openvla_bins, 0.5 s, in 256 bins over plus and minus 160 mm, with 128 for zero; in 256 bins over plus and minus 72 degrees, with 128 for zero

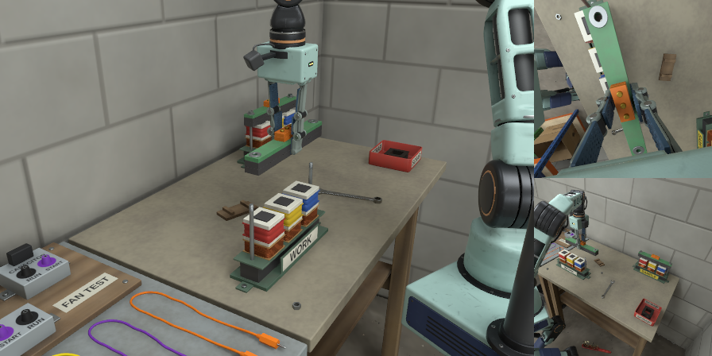R 38 -73 946, 1 90 43, -85 -22 48, 29. Base. Camera 530, 0 -91 -40

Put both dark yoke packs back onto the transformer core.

123 164 95 128 128 128 0 128 128 128
